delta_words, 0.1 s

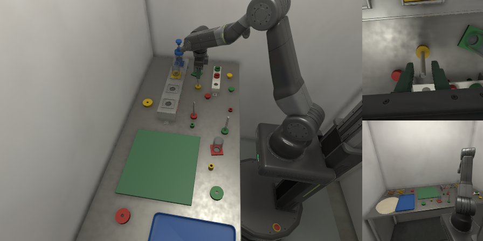R 83 723 895, 0 100 0, 15 0 99, 31. Base. Camera 824, -2 78 62, 100 2 0

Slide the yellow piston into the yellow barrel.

R right 0 tipaway 0 close 31 B500500500
